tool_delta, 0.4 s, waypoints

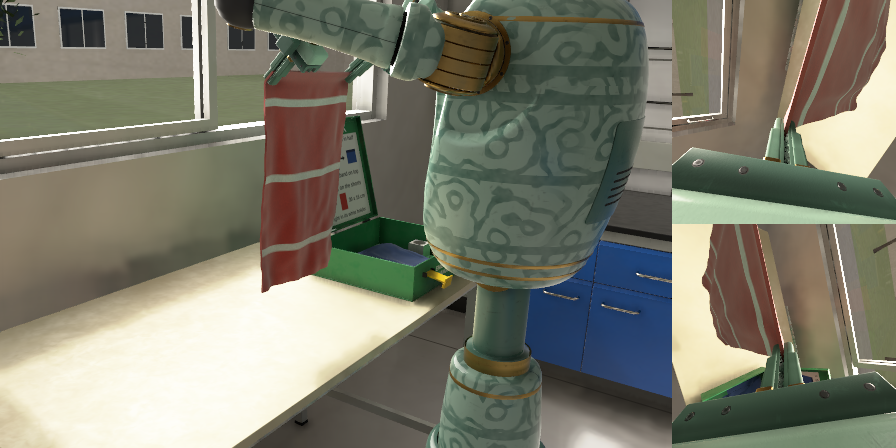R 32 74 1568, -72 68 13, -58 -70 41, 3. L -125 70 1345, -58 71 41, 58 71 -40, 3. Base. Camera 684, 1 27 96, 100 -3 0

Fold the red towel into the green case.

R500500500500500500497 L500500500500500500497 B503402501
